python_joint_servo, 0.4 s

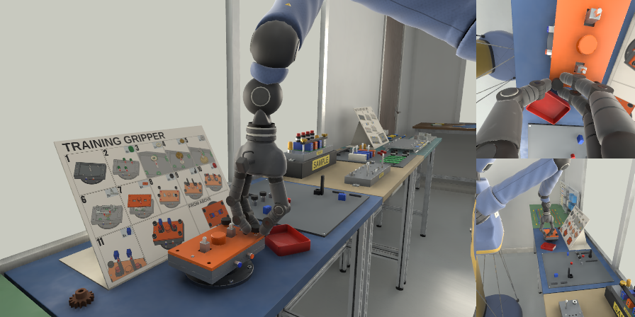R joints 123 4 -120 124 -51 11 -158, 539 106 79, 4 1 -100, 100 6 4, 11, tips 0 -18 177, 15 17 178, -15 15 178. Torso joints 664. Base. Camera 185 646 342, 59 -79 -19, -80 -60 -1
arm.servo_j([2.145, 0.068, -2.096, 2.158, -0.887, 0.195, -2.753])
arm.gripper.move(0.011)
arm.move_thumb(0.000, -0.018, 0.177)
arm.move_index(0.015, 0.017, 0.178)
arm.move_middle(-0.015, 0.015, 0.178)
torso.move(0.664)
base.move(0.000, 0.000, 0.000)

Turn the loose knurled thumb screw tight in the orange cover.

arm.servo_j([2.122, 0.069, -2.071, 2.147, -0.932, 0.200, -2.333])
arm.gripper.move(0.000)
arm.move_thumb(0.000, -0.006, 0.173)
arm.move_index(0.015, 0.007, 0.176)
arm.move_middle(-0.015, 0.008, 0.176)
